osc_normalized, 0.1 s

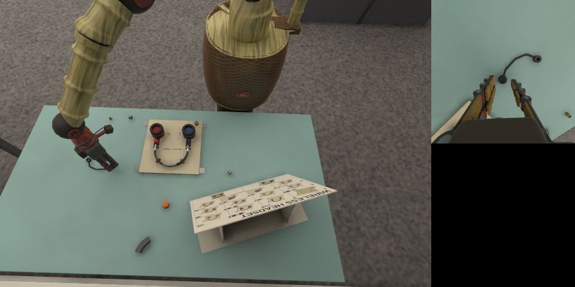R 509 -549 48, 0 0 -100, -68 -74 0, 39. Base. Camera 851 -122 887, -47 1 -88, -3 100 2

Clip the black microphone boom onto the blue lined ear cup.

[0.004, 0.000, -0.047, 0.000, 0.000, 0.000, 0.41, 0.000, 0.000, 0.000]
